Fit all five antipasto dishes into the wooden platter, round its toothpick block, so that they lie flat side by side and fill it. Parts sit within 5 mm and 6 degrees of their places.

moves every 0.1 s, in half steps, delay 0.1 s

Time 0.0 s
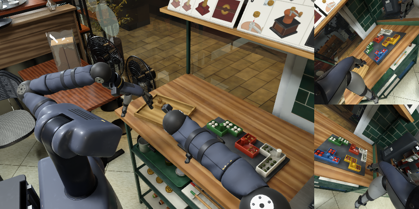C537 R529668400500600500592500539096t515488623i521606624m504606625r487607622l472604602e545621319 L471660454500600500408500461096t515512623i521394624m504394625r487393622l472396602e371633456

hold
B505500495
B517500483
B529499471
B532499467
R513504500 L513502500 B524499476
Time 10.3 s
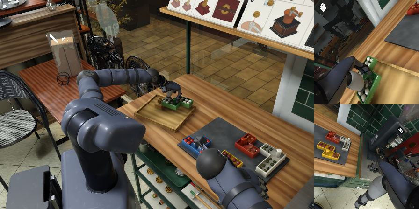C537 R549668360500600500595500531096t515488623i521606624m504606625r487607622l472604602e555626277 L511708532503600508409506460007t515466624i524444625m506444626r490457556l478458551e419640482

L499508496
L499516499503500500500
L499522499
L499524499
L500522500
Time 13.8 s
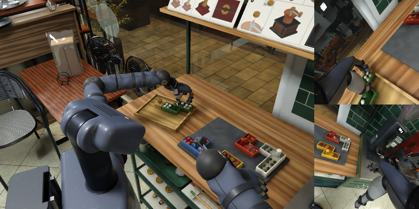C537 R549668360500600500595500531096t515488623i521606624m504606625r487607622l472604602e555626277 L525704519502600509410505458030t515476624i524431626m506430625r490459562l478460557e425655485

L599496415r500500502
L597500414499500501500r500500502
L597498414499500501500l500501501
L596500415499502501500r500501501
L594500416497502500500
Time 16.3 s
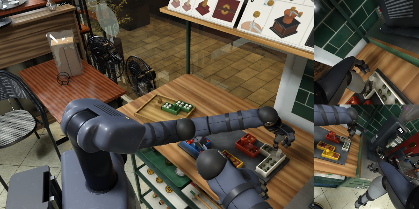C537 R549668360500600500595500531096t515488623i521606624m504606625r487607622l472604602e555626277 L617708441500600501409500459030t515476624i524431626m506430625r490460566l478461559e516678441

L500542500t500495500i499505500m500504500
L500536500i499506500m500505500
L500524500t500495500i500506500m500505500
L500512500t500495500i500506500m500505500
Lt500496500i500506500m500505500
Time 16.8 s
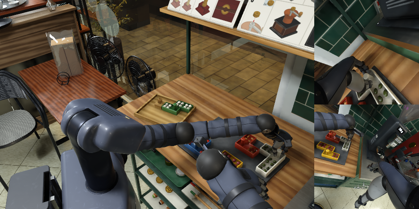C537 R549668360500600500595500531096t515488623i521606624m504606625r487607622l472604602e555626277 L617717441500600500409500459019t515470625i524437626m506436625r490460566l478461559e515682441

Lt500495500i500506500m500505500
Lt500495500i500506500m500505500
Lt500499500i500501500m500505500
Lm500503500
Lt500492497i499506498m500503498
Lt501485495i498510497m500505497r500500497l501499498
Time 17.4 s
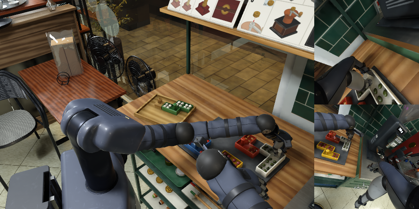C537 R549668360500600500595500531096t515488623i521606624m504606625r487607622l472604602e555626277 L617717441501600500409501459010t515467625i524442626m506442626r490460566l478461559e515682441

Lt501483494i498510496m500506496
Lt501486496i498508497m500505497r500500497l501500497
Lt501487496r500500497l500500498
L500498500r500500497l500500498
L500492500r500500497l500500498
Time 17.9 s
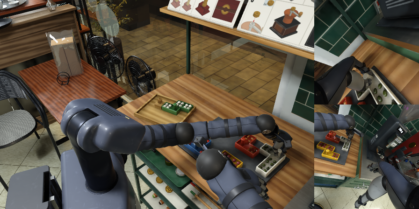C537 R549668360500600500595500531096t515488623i521606624m504606625r487607622l472604602e555626277 L617717441501600500409501459008t515466624i524444626m506442625r490460561l479460556e515682441

L500482500
L500460500t501486496r500499497l500499498
L500446500t502484495i498509497m499506497l500499498
L499446499t502482494i498509497m499507497l500499498
L499458499t502481494r499499499l500499498
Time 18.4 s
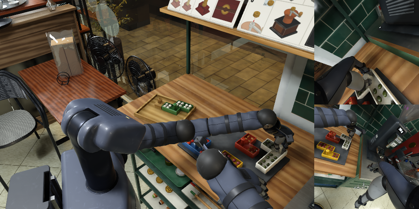C537 R549668360500600500595500531096t515488623i521606624m504606625r487607622l472604602e555626277 L617709441501600500409501459008t515466625i524444626m506442625r491459557l479459553e516679441

L500474500
Li498510497r499499499l500499499
hold
hold
L494490503499498501500t503482493i497509496m500508497r500498499
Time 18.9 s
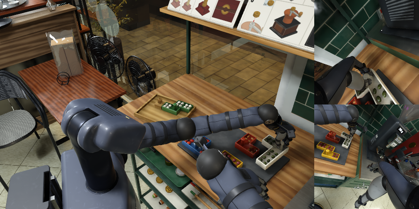C537 R549668360500600500595500531096t515488623i521606624m504606625r487607622l472604602e555626277 L617705441501600500409501459007t514465625i525445626m506442625r490458556l478458551e517677441

L485484511499494501500
L468474530500488500500
L448472550500480500500
L429480571500470500500
L411492584499462501500e442524567
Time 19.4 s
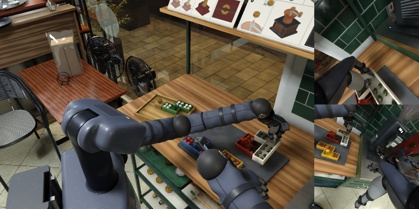C537 R549668360500600500595500531096t515488623i521606624m504606625r487607622l472604602e555626277 L609700449501600500414501449007t515466625i524444626m506443625r490457556l478458551e513678447

L404498591497458500500e433522569
L402498595497458500500
L402498595499458501500
L401498593499458501500
L403498592499460501500
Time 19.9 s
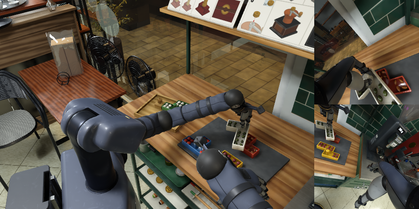C537 R549668360500600500595500531096t515488623i521606624m504606625r487607622l472604602e555626277 L583700473503600499439501421007t515466625i524444626m506443625r490457556l478458551e496685464

L402500595499458501500
L402500595499458501500
L401498593497458503500e430494539
L401498593496458501500e430490537
L401496593497458500500e434490531
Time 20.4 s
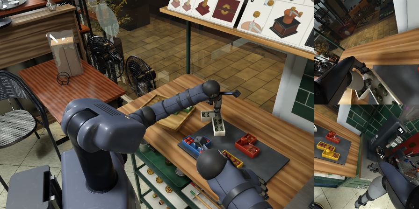C537 R549668360500600500595500531096t515488623i521606624m504606625r487607622l472604602e555626277 L557700498503600498474499404007t515466625i524444626m506443625r490457556l478458551e477686475

L403498592499458501500e437488526
L405498592499460501500
L404498594497460500500
L403496592497458500500
L403496592496458501500
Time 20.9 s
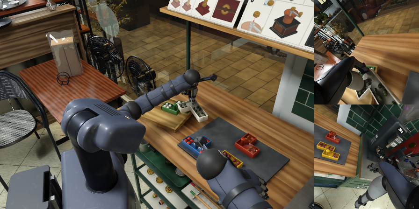C537 R549668360500600500595500531096t515488623i521606624m504606625r487607622l472604602e555626277 L531700523505600498512497401007t515466625i524444626m506443625r490457556l478458551e460683481

L404498591496458501500
L404498591499458501500
L404496591499460501500
L404496591499460501500e484470509
L407498588497460500500
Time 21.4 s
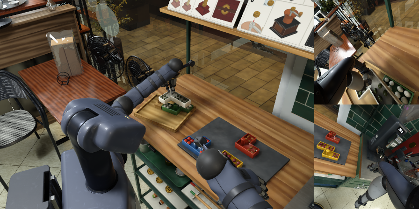C537 R549668360500600500595500531096t515488623i521606624m504606625r487607622l472604602e555626277 L504700547505600496548494413007t515466625i524444626m506443625r490457556l478458551e451678484

L422500574497466500500
L439508558499474501500
L463524537501484501500
L481536518501492501500
L494530505
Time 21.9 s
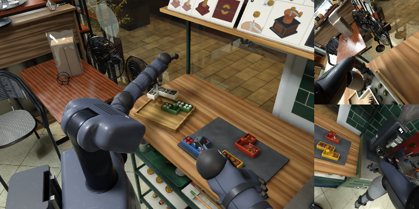C537 R549668360500600500595500531096t515488623i521606624m504606625r487607622l472604602e555626277 L487704563506600496568493427007t515466625i524444626m506443625r490457556l478458551e452673486

L500518500
L503508497
hold
Lt501482493
hold
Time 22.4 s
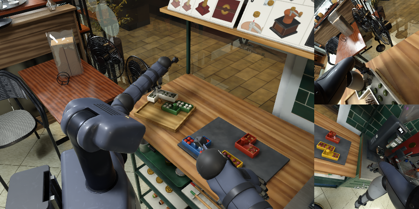C537 R549668360500600500595500531096t515488623i521606624m504606625r487607622l472604602e555626277 L487708564506600496569493428007t515466625i524444626m506443625r490457556l478458551e452674485

L500496500499500499500
hold
hold
L500498497499502501500
L500498497497506503500
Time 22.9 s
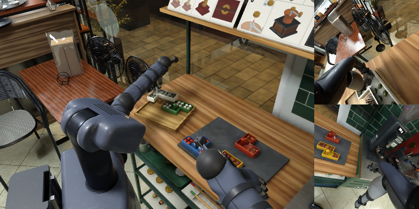C537 R549668360500600500595500531096t515488623i521606624m504606625r487607622l472604602e555626277 L487708564506600496569493428007t515466624i524444626m506443625r490457556l478458551e452674485

L500500497497506503500
L499506499
L499514499
L500522500500500500500
L500524500
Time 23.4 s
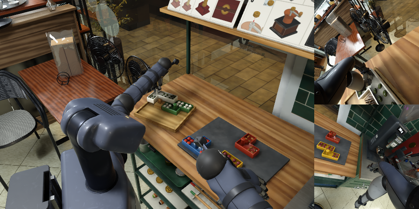C537 R549668360500600500595500531096t515488623i521606624m504606625r487607622l472604602e555626277 L487711564504600494566493426007t515466624i524444626m506443625r490457556l478458551e452675485

L499522499
L500516497
L500510497
L500506500
L500504500
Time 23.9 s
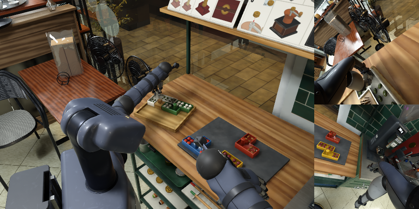C537 R549668360500600500595500531096t515488623i521606624m504606625r487607622l472604602e555626277 L487716564504600494566493426007t515466624i524444626m506443625r490457556l478458551e452677484

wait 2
Lt501491497i499505498m500504498
Lt500499500i500501500m500501500
Lt500501500i500498500m500498500
L500496497t500502500i500497500m500497500
L500492497t500503500i500496500m500496500
L500484500t500507500i500491500m500492500r500501502l500501501
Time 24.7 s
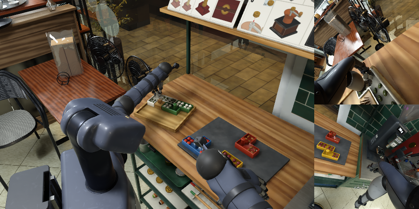C537 R549668360500600500595500531096t515488623i521606624m504606625r487607622l472604602e555626277 L487716563504600494566493426013t515468625i524441626m506440626r490457556l478458551e452677484

L500468500t500507500i499488499m500491500r500504504l501502505
L502454496500502500500i500492500r500501505l500501503
L512456484500510500500i500497500r500501503l501501505
L527470470500518500500r500499504l501501504
L549486447500532500500
